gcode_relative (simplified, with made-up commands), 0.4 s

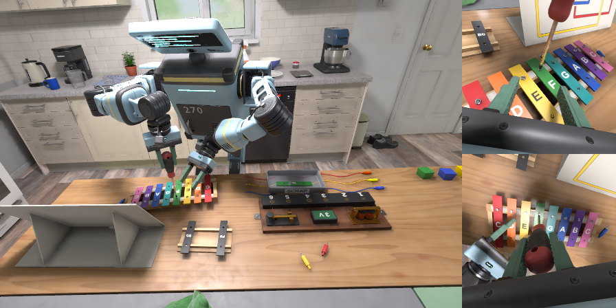R 492 5 203, -1 -1 -100, 65 -76 0, 32. L 432 32 72, 76 -36 -54, -43 -90 0, 60. Base. Camera 1067 397 637, -81 -23 -53, -25 97 -5

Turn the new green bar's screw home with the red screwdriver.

T1 G91 G1 X-0.4 Y-2.1 Z-0.1 A-0.1 B0.2 C-47.5 S0.4
